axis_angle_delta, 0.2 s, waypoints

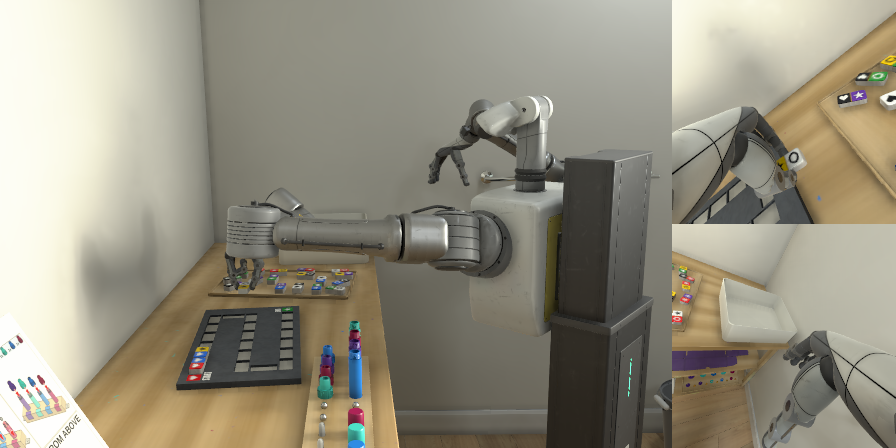R 547 -424 1061, 0 0 -100, 100 0 0, 104, tips 9 -10 133, 25 112 135, 7 113 135, -11 113 131. L 678 294 868, 1 0 -100, -77 -64 0, 10, tips 15 -32 134, 17 -68 135, 7 -48 68, -11 -47 60. Base. Camera -594 1269 1349, 68 -70 -20, -72 -69 -2

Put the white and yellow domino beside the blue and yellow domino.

right position: 0.0 0.0 0.0; rotation: -0.93 -0.34 -0.13 0.1
left position: -3.9 6.0 -0.1; rotation: -0.12 0.33 0.94 2.1; gripper: 0.0; thumb: 0.1 -1.4 -0.4; index: 0.2 1.3 -0.4; middle: 0.0 0.0 0.0; ring: 0.0 0.0 0.0
base: 0.0 0.0 0.0
